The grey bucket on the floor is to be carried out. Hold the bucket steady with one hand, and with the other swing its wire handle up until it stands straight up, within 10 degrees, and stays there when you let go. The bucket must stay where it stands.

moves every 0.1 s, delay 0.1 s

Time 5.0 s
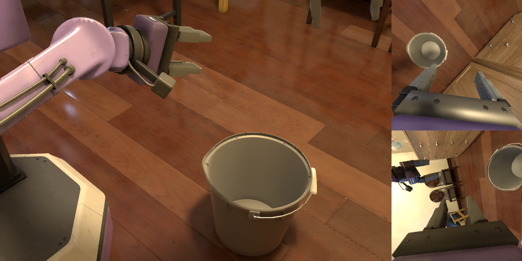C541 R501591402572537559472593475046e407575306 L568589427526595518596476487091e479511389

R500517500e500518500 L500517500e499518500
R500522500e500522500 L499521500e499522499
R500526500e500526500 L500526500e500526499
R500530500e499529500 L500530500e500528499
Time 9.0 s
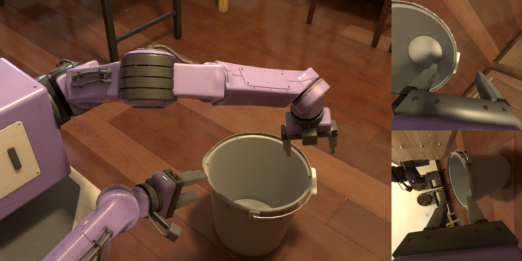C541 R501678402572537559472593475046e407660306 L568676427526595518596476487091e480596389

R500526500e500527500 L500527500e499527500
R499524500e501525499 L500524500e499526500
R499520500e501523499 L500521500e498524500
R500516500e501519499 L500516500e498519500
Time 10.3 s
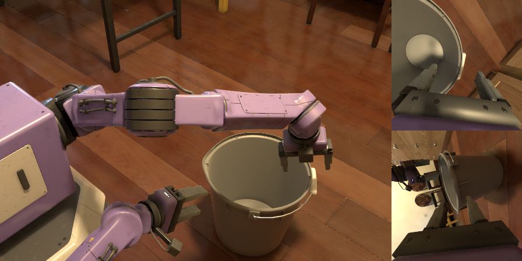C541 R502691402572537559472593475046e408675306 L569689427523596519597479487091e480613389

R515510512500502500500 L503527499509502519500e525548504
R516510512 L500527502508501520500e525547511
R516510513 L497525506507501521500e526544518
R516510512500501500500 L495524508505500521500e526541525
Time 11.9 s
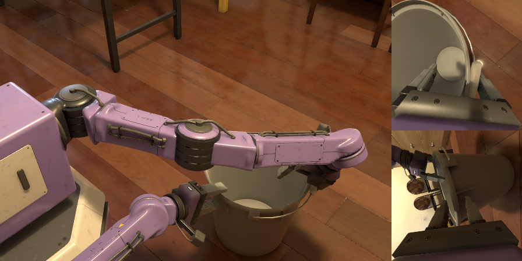C541 R514698412573538557471593476041e414676322 L566707431471589534592536485091e499648404

hold
R500500500500500500495
hold
R500499500500500500495
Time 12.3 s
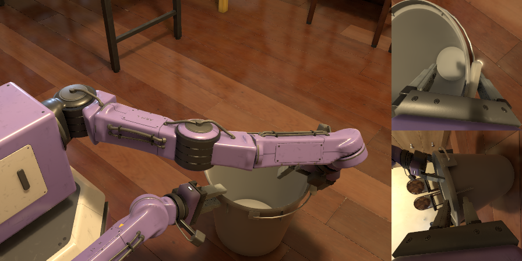C541 R514698412573538557471593476031e414676322 L566707431471589534592536485091e499648404

hold
R500499500500500500495
R500500500
R500500500500500500495
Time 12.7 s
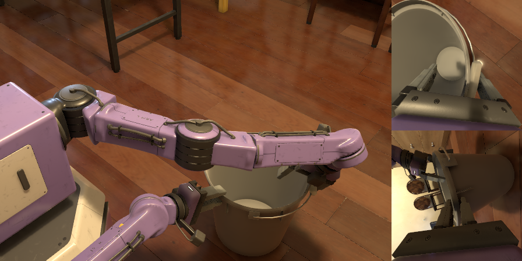C541 R514698412573538557471593476021e414676322 L566707431471589534592536485091e499648404

hold
R500500500500500500495
hold
R500502499500500500496
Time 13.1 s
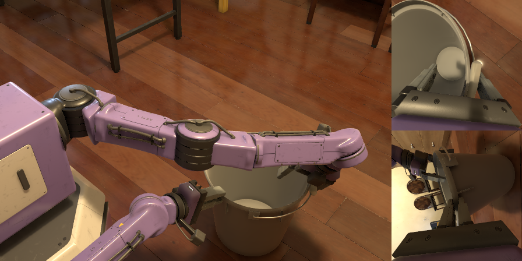C541 R514698412573537557471593476012e414676322 L566707431471589534592536485091e499647404

hold
R500502499500500500496
hold
hold
R500502500
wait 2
L500493499501500501500
L501485497
L501476497
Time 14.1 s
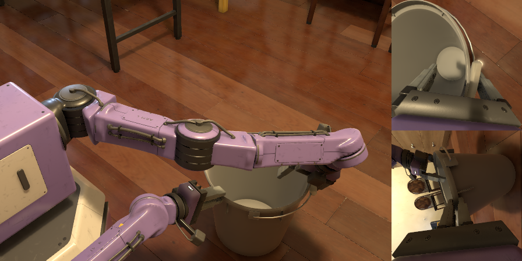C541 R514698412574537557471593476012e414676322 L566707431470589534592536485091e499648404

L500470497
L499466498
L497465498499499499500
L494466500497499496500e490490480
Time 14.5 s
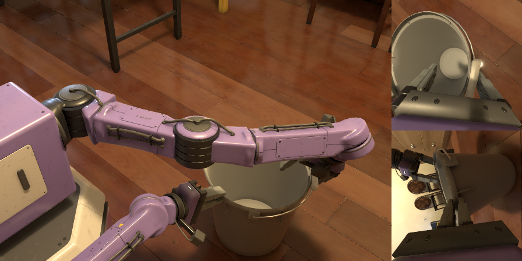C541 R514698412574537557471593476012e414676322 L566696430470589534592536485091e499645403

L491466501495499491500e484490468
L487464501492498486500e477488459
L485461501490498482495
L480461502489498480500
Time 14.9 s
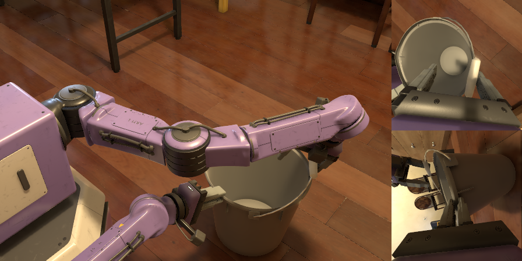C541 R514698412573537557472593476012e414676322 L563686430479594528595526485091e495642395

L476463503488499480495
L471467504488499480495
L467471505488500480495
L463477506489500481495
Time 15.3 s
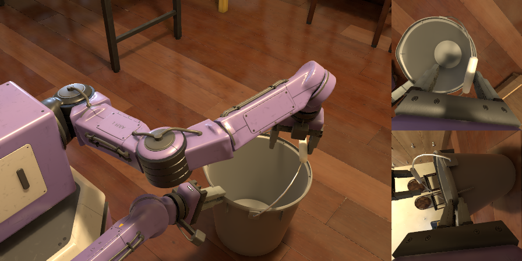C541 R514698412574537557472593477012e414676322 L556674431501599515599501484079e485635383

L461483506489500482495
L465490506491500486495
L471496505493500490495
L482499503496500495495
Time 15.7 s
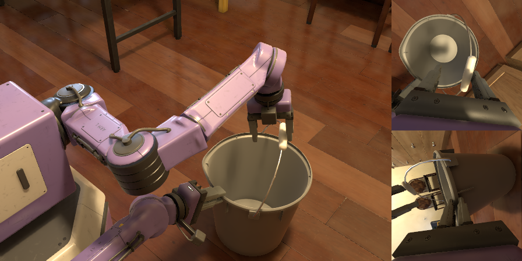C541 R514698412574537557472593477012e414676322 L544669433521598504597480484069e474630374

L490500502499500498495
L497500501500500500495
L499500500500500500495
L500500500500500500495
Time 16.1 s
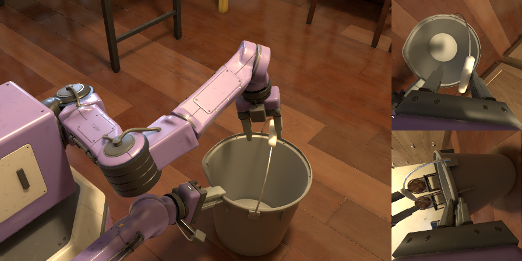C541 R514698412574537557472593477012e414676322 L541668433525597502596476485059e470629372

L500500500500500500495
L500500500500500500495
L500500500500500500495
L500500500500500500495
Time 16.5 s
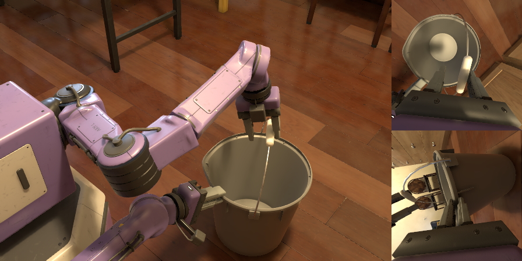C541 R514698412574537557472593477012e414676322 L541668433525597502596476485049e470628372

L500500500500500500495
L500500500500500500495
L500500500500500500495
L500500500500500500495
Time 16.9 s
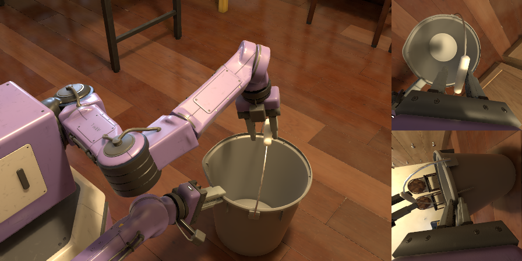C541 R514698412574537557472593477012e414676322 L541668433525597502596476485039e470628372

L500500500500500500495
L500500500500500500495
L500500500500500500495
L500500500500500500495
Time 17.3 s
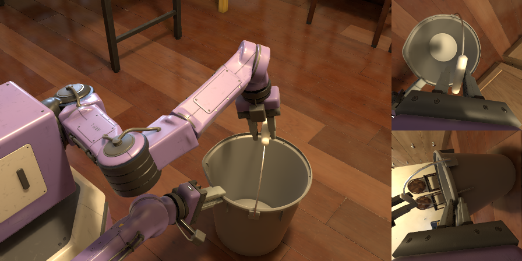C541 R514698412574537557472593477012e414676322 L541668433525597502596476485029e470628372

L500500500500500500495
L500501500500500500495
L500501500500500500495
L500501500500500500534
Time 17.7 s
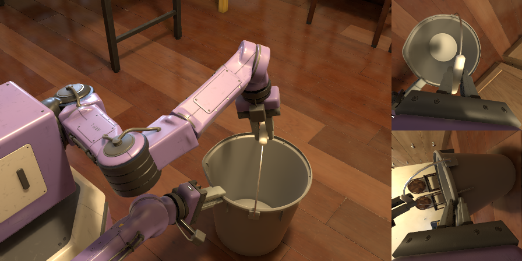C541 R514698412574537557472593477012e414676322 L541668433525597502596476485020e470628372

hold
L500500500
hold
R500502499499500501534 L500499500500500500504
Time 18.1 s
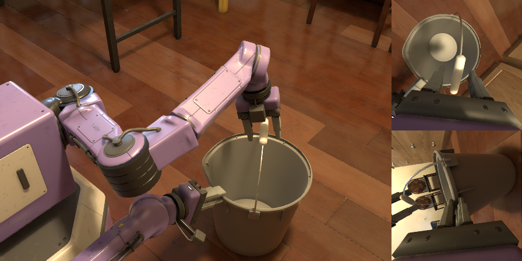C541 R514698412574537557472593477012e414676322 L541669433525597502596476485055e470629372

L498490500
L495478500500500500507e496488502
R500500500500500500500 L490459499e492479503
R499499500500500500504 L486446499500500500504
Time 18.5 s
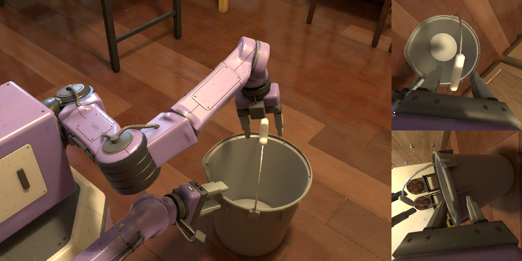C541 R514698412573538557471593476046e414675322 L540665433525597502596476485066e470627372

R492496495 L484436499
R483491487500500500506 L483432499e486464509
R470485477 L484439499e488470509
R460480468500500500504 L487450499e491477508
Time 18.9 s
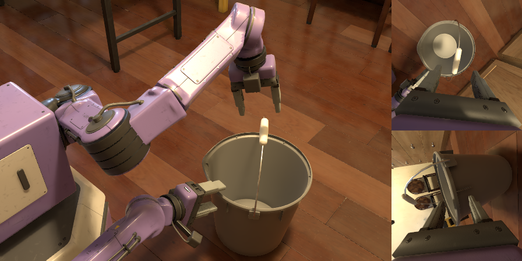C541 R511697410573538557471593476056e413676320 L535645433525597502596476484070e465617374

R452476463 L491468500
R450475461
R454477465
R463481472
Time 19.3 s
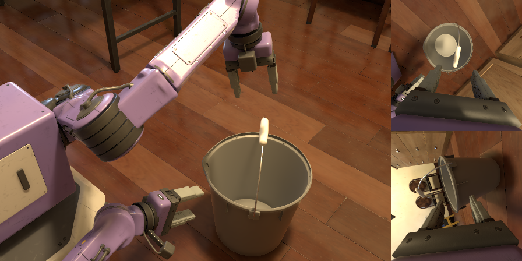C541 R497689398574538556471593476060e406676304 L532635433525597502596476485070e463611376

R475488482
hold
R495498496
hold
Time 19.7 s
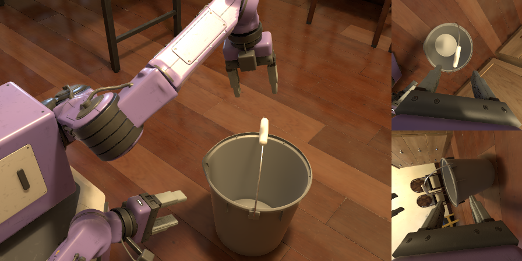C541 R489686393573538557471593476060e399675294 L532635433525597502596476485070e463611376

hold
hold
R500500500
hold
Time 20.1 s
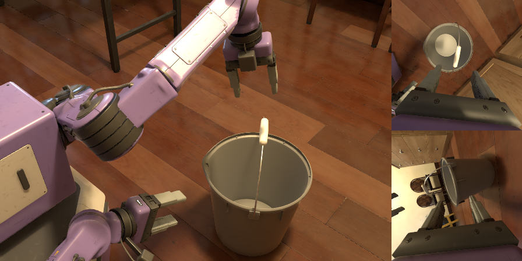C541 R489685392573538557471593476060e399675294 L532635433525597502596476485070e463611376

hold
hold
hold
hold
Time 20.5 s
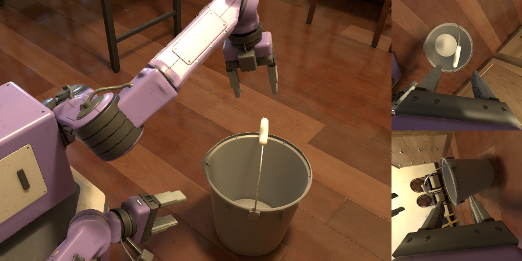C541 R489685392573538557471593476060e399675294 L532635433525597502596476485070e463611376

done
